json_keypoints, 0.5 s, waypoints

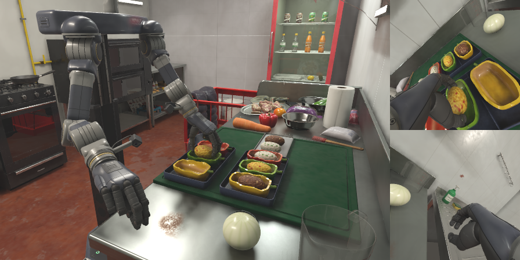R 585 -571 993, 46 -20 -86, 79 -36 50, 14, tips 15 32 124, 24 62 125, 6 61 125, -10 40 66, -21 39 60. L 524 -127 953, 0 1 -100, -100 -4 0, 66, tips 15 -7 124, 24 -88 125, 6 -87 125, -10 -42 58, -22 -41 53. Base. Camera 890 -904 1350, -43 83 -35, 89 46 -1
{"right": {"points": [529.2, -546.7, 1096.2, 571.1, -565.1, 984.0, 598.1, -577.3, 1001.3], "thumb": [14.9, 32.2, 124.1], "index": [23.9, 61.6, 125.2], "middle": [6.3, 61.4, 125.3], "ring": [-9.7, 40.3, 65.6], "little": [-21.4, 39.3, 59.6]}, "left": {"points": [523.8, -128.4, 1073.4, 481.3, -129.0, 953.3, 566.8, -125.9, 953.5], "thumb": [14.9, -7.0, 124.1], "index": [24.0, -88.3, 125.0], "middle": [5.9, -86.9, 125.1], "ring": [-10.4, -41.9, 57.9], "little": [-21.6, -40.6, 52.9]}, "base": [0.0, 0.0, 0.000]}

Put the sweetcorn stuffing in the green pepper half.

{"right": {"points": [529.2, -546.7, 1096.1, 571.1, -565.0, 983.9, 598.1, -577.3, 1001.2], "thumb": [14.9, 32.1, 124.0], "index": [23.7, 62.1, 125.2], "middle": [6.3, 61.0, 124.7], "ring": [-9.7, 40.3, 65.7], "little": [-21.3, 39.4, 59.6]}, "left": {"points": [523.7, -128.5, 1058.7, 488.5, -128.9, 938.6, 559.5, -126.3, 938.8], "thumb": [15.4, -13.9, 124.1], "index": [23.7, -83.7, 125.1], "middle": [5.9, -84.4, 125.0], "ring": [-10.6, -42.2, 57.5], "little": [-21.1, -40.5, 52.9]}, "base": [-0.1, 0.1, 0.000]}
